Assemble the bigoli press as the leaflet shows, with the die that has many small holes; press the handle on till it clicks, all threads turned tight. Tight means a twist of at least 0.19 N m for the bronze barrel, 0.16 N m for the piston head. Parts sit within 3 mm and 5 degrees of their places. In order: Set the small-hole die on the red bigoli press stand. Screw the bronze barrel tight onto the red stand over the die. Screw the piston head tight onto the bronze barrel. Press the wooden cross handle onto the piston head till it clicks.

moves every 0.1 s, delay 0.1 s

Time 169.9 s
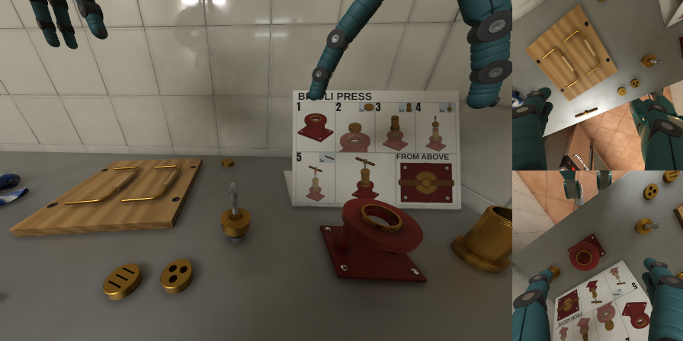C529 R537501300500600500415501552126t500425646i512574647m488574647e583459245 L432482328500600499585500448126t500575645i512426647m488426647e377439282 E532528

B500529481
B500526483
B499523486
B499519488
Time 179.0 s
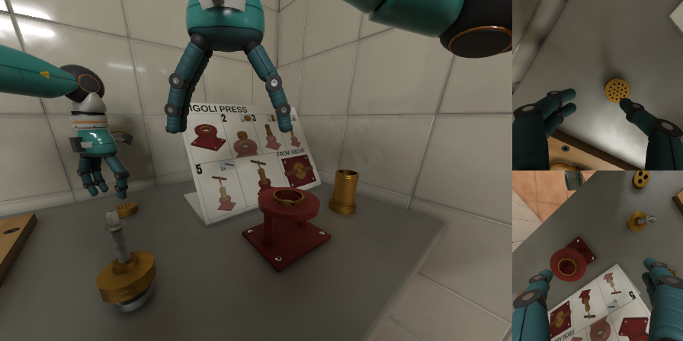C518 R492500309501600500400501500126t500425646i512574647m488574647e559472297 L410540344500600500595500469063t500541646i512461647m488461647e386475274 E500517

L509497499
L518497497
L523497496
L519501497
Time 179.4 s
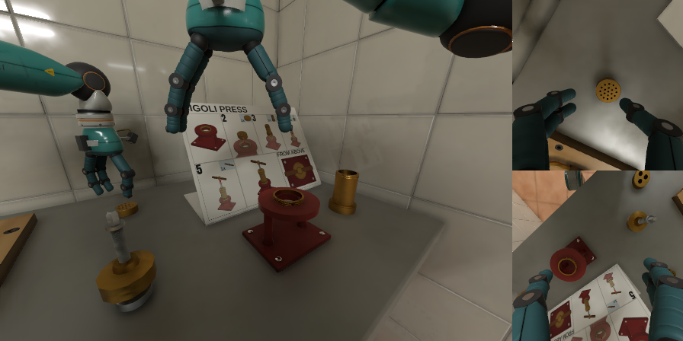C518 R492500309501600500400501500126t500425646i512574647m488574647e559472297 L416539343500600500595500469063t500541646i512461647m488461647e386475275 E500517

L509504499
L503504499
L501502500
hold
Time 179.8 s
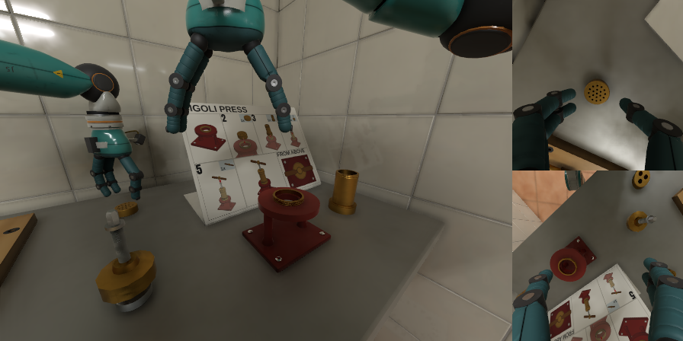C518 R492500309501600500400501500126t500425646i512574647m488574647e559472297 L419540342500600500595500469063t500541646i512461647m488461647e388476276 E500517

L500500500
L500501500
L500510500
L500519500
L499523499
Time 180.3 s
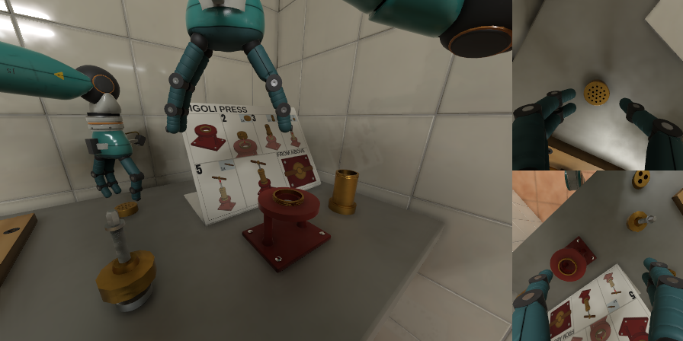C518 R492500309501600500400501500126t500425646i512574647m488574647e559472297 L420542342500600500595500469063t500541646i512461647m488461647e388476276 E500517

L499520499
L500512500
hold
L500500500
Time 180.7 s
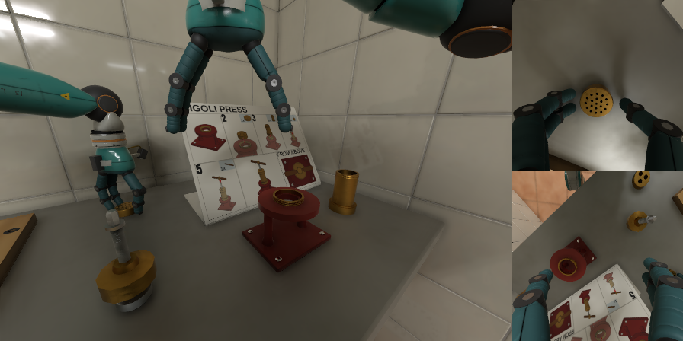C518 R492500309501600500400501500126t500425646i512574647m488574647e559472297 L419550342500600500595500469063t500541646i512461647m488461647e389480276 E500517

hold
Rt500504500i500496500m500496500 Lt500496500i500504500m500504500
Rt500512500i500488500m500488500 Lt500495500i500505500m500505500
Lt500495500i500505500m500505500
Rt500510499i500490499m500490499 Lt500495500i500505500m500505500
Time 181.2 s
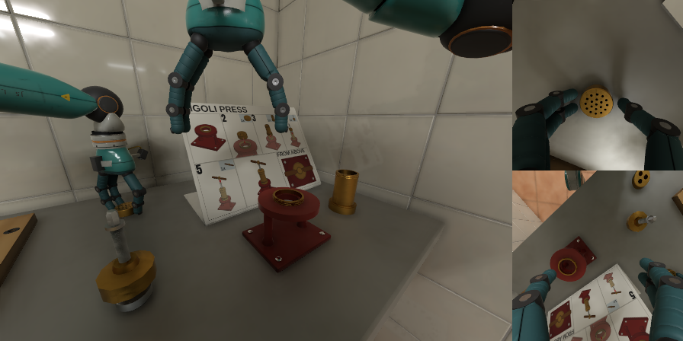C518 R492500309501600500400501500115t500433646i512565647m488565647e559472297 L419550342500600500595500469056t500537646i512464647m488464647e388480276 E500517

Rt500507500i500489500m500489500 Lt500495500i500505500m500505500
Rt500506500i500489500m500489500 Lt500494500i500505500m500505500
Rt500506500i500488500m500488500 Lt500494500i500505500m500505500
Rt500506500i500489500m500489500 Lt500494500i500505500m500505500
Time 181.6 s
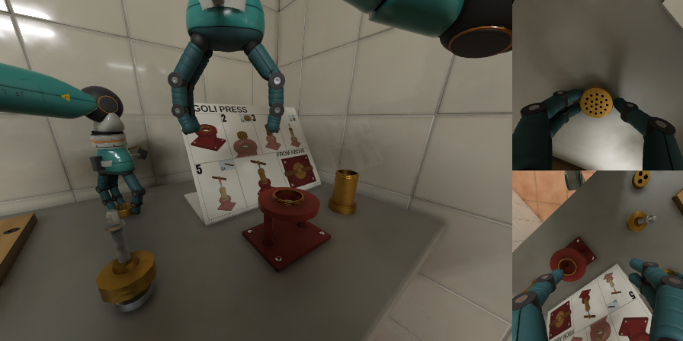C518 R492500309501600500400501500092t500443646i512552647m488552647e559472297 L419550342500600500595500469044t500531646i512470647m488470647e388480276 E500517

Rt500507500i500495500m500495500 Lt500498500i500501500m500501500
Rt500508500i500495500m500495500 Lt500493498i500504499m500504499
Rt500509500 Lt500487496i500509498m500509498
Rt500501500i500496500m500496500 Lt500483495i500513497m500513497
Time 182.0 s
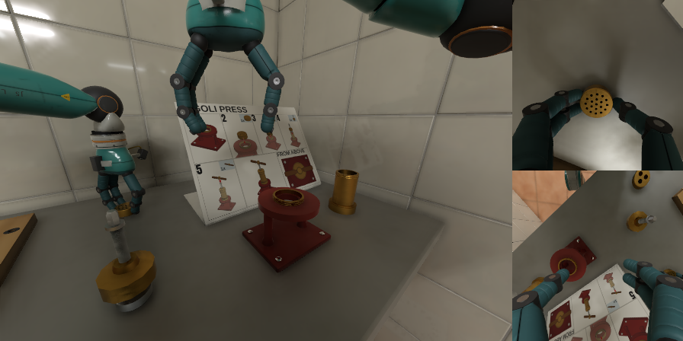C518 R492500309501600500400501500075t500451646i512544647m488544647e559472297 L419550342500600500595500469041t500529646i512471647m488471647e388480276 E500517

Rt500513499i500486499m500486499
Rt500503500i500499500m500499500 Lt500484495i500513497m500513497
Rt500504500i500499500m500499500
Rt500497500i500506500m500506500
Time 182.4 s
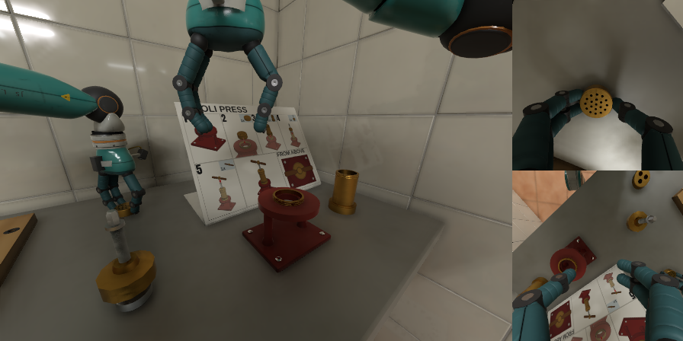C518 R492500309501600500400501500060t500459646i512537647m488537647e559472297 L419550342500600500595500469039t500528646i512472647m488472647e388480276 E500517

Ri500504500m500504500
hold
R501500500 L500499500
R506501501500497500500 L500493500
R513503502500492500500e516497500 L500485500
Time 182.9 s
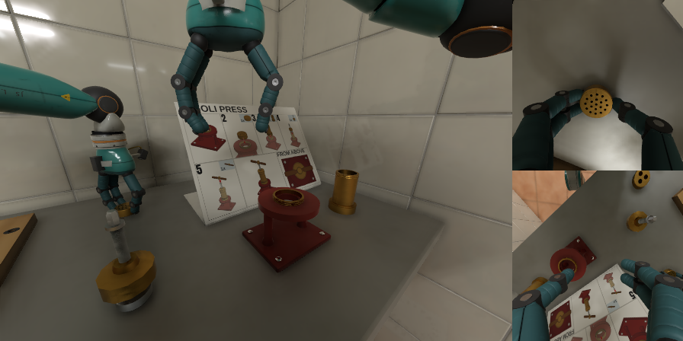C518 R492500309501600500400501500067t500457646i512541647m488541647e559472297 L419550342500600500595500469039t500528646i512472647m488472647e388480276 E500517

R525505503501486501500e532490499 L501471501e496483500
R537507504501479500500e545486496 L502458500
R548509505500474500500e553483491 L505447499
R553511507499471500500e558480485 L509442498500499500500
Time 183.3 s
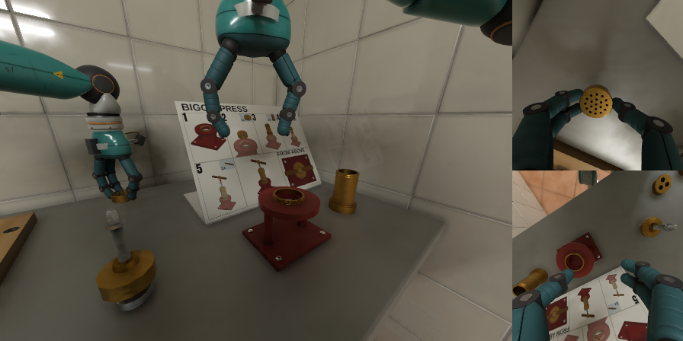C518 R503502310501600501402501479067t500457646i512541647m488541647e571468297 L420538342500600500595500469039t500528646i512472647m488472647e387474276 E500517

R556512507500469500500e557480481 L513441497
R556511507500468500500e552490478 L518441497
R556512507500468500500e547501476 L522444495
R554510507500469500500 L526444495
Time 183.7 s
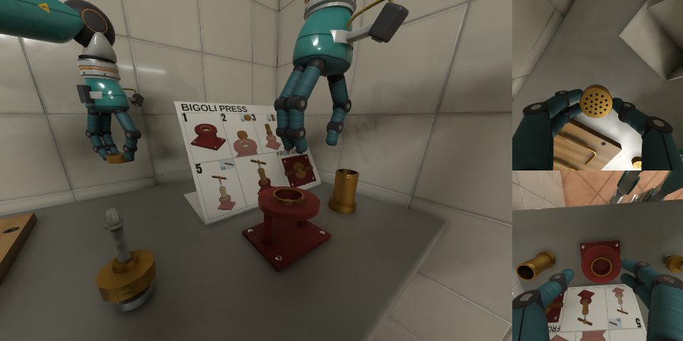C518 R526507313500600500421501439067t500457646i512541647m488541647e595461289 L425514341500600500595500470039t500528646i512472647m488472647e388463277 E500517

R555512507500468500500 L531449493
R556512507500468500500 L536451492e520471510
R555511507501468500500 L540456491e522465508
R554510507501469500500 L543460490e525464507
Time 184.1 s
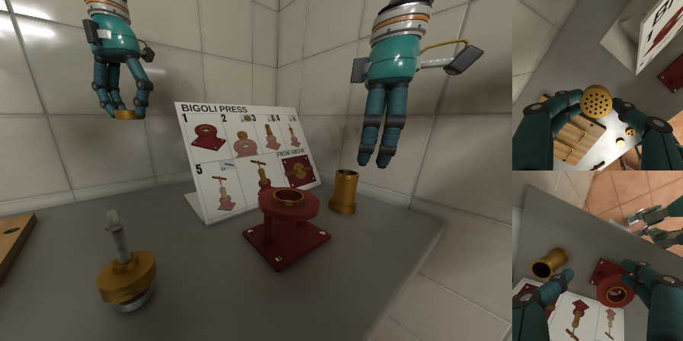C518 R550512316499600500457500410067t500457646i512541647m488541647e613464277 L438491338500600500595500470039t500528646i512472647m488472647e395453281 E500517

R548510506500474499500 L547465489e528468507
R540508506500480499500 L552469488e532469507
R527506504500487500500 L555478488e534476508
R516502503501494500500 L557484487e536483509
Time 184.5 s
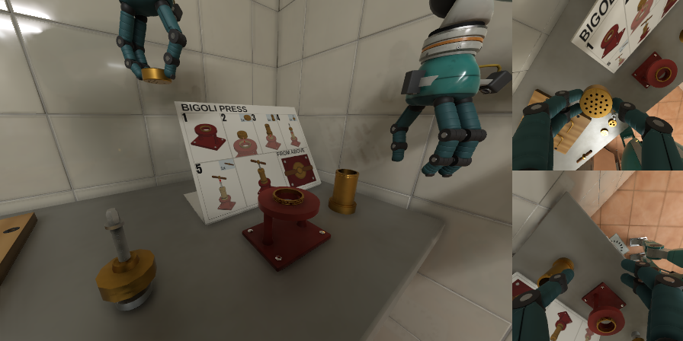C518 R569516318500600500491500400067t500457646i512541647m488541647e623463266 L455477334500600500595500470039t500528646i512472647m488472647e407438284 E500517

R507502500 L557495487e536492510
R502501500 L557502487e537496510
L557512487
L554521487
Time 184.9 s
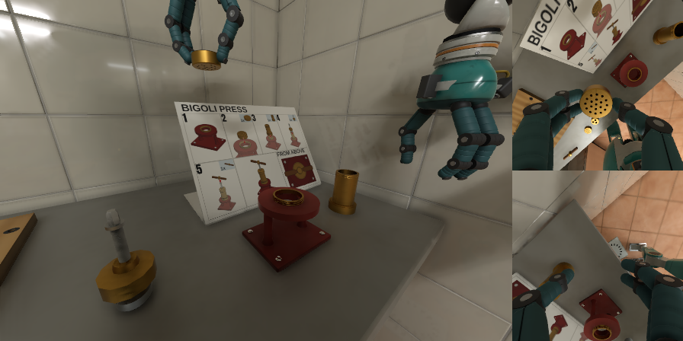C518 R575517319500600500500500400067t500457646i512541647m488541647e625463264 L483473328499600500595501470039t500528646i512472647m488472647e423433288 E500517

L548531488500501499500
L543539489
L535546492
L528551493
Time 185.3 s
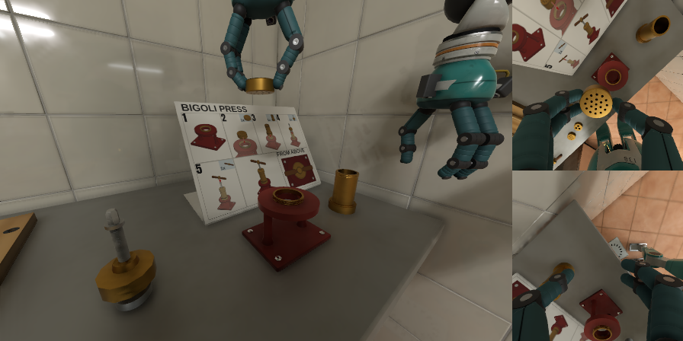C518 R575517319500600500499500400067t500457646i512541647m488541647e625463264 L504486323500600499595500469039t500528646i512472647m488472647e438438292 E500517

L521555494
L515555496
L510550497e507523504
L505541499
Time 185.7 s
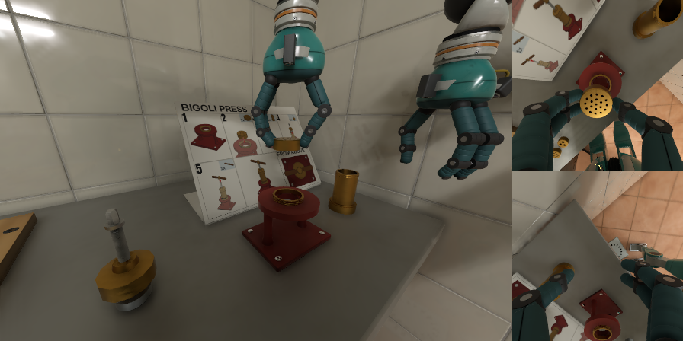C518 R575517319500600500499500400067t500457646i512541647m488541647e625463264 L514509320500600499595500469039t500528646i512472647m488472647e444450296 E500517

L502528499
L500517500
L500507500
hold
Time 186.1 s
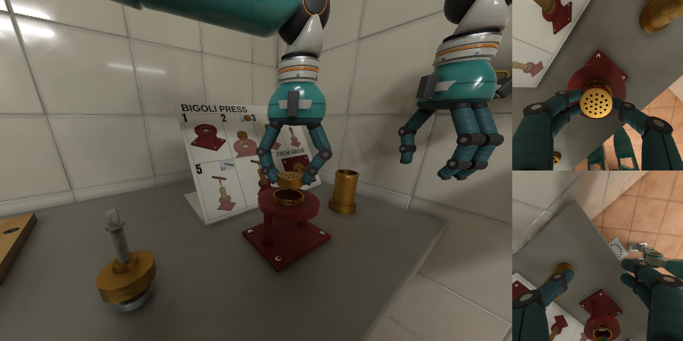C518 R575517319500600500499500400067t500457646i512541647m488541647e625463264 L516523320500600499595500469039t500528646i512472647m488472647e446457296 E500517

hold
hold
L499503497501500500500
L499506494502500501500
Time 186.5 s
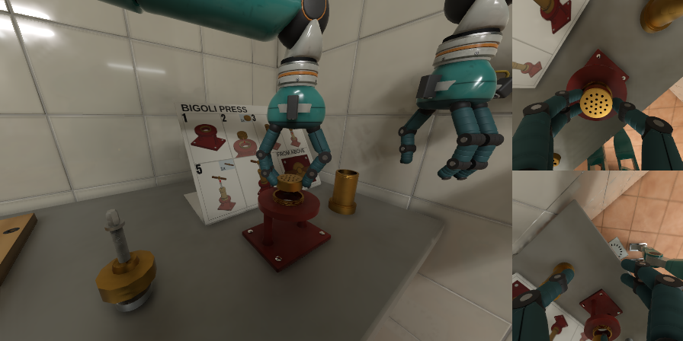C518 R575517319500600500499500400067t500457646i512541647m488541647e625463264 L515524320500600500595500469039t500528646i512472647m488472647e446457296 E500517

L499507496
L500505499
L500504500
L500504500
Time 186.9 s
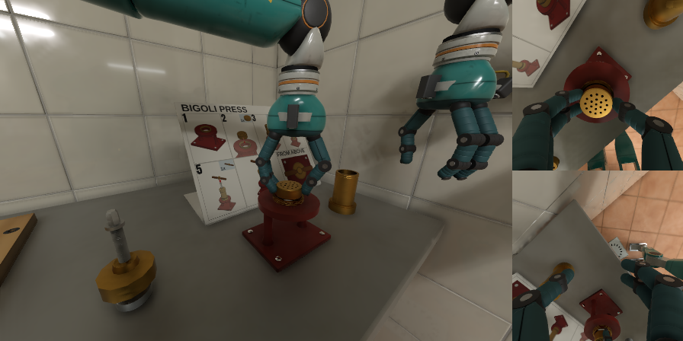C518 R575517319500600500499500400067t500457646i512541647m488541647e625463264 L515527319499600501595501469039t500528646i512472647m488472647e445458297 E500517

L500503500
L500502500
hold
hold
R498499504 L500502500t500492498i500507499m500507499
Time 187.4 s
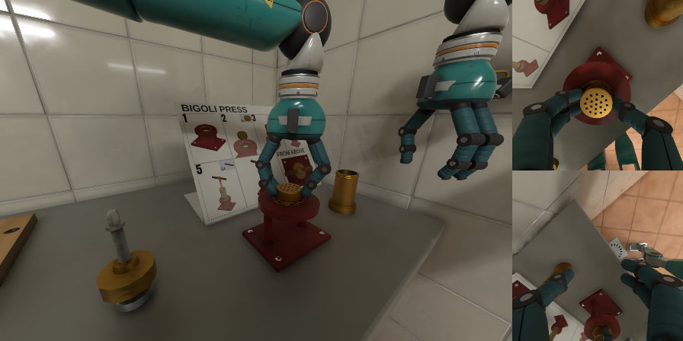C518 R575517319500600500499500400067t500457646i512541647m488541647e625463264 L515528319499600501595501469039t500528646i512472647m488472647e446459297 E500517

R494498510 Lt500499500i500500501m500500501
R489496519 Lt500501500i500498500m500498500
R485494527 L499501500t500502500i500497500m500497500
R480493534 L499496500t500503500i500496500m500496500
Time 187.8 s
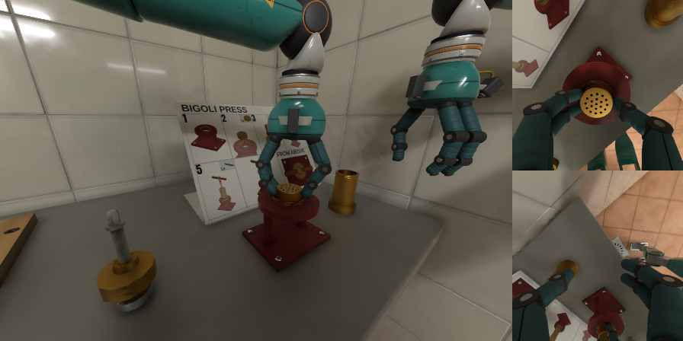C518 R573516324500600500499500400067t500457646i512541647m488541647e622464268 L515528319499600501595502469041t500529646i512471647m488471647e446459297 E500517

R477494538 L499487500t500508500i500492500m500492500
R476497541 L500472500i500495500m500494500
R477501539e463500528 L499460500
R481509532e469501521 L495450500m500499500
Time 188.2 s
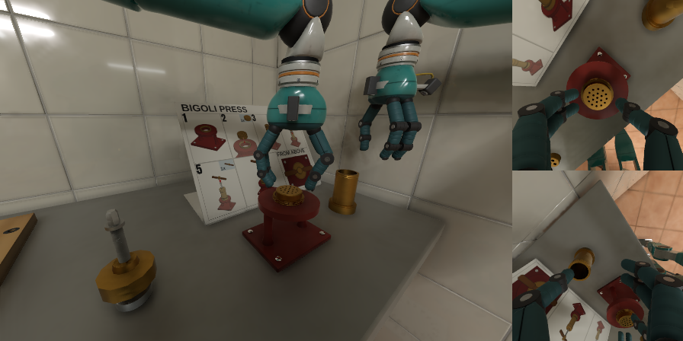C518 R563514340499600500499500400067t500457646i512541647m488541647e608466281 L515522319499600501595501469054t500536646i512464647m488464647e445456296 E500517

R486514524 L489445500
R492515514 L482444500
R497511506 L475447499
R500507501 L466453499
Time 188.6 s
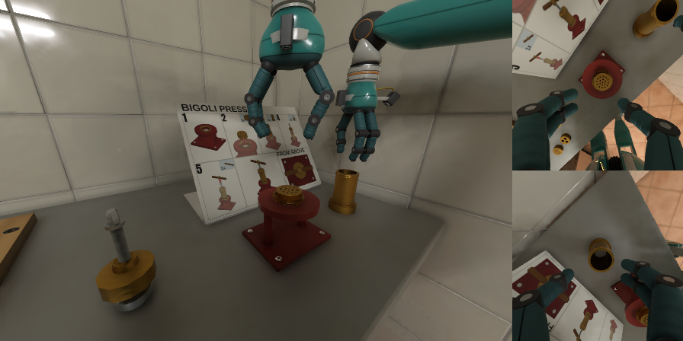C518 R557519350500600500499500400067t500457646i512541647m488541647e597467288 L510499319499600501595501469057t500538646i512464647m488464647e441444294 E500517

R500502500 L458460499
L450471499e458484487
L445482499499500500500
L443497499
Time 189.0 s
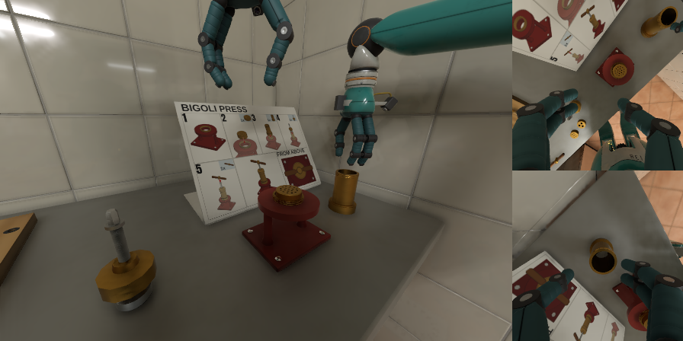C518 R557521351500600500499500400067t500457646i512541647m488541647e597468288 L493482318499600502595501469057t500538646i512464647m488464647e425435289 E500517

L443509499
L446521499
L450530499
L456539499
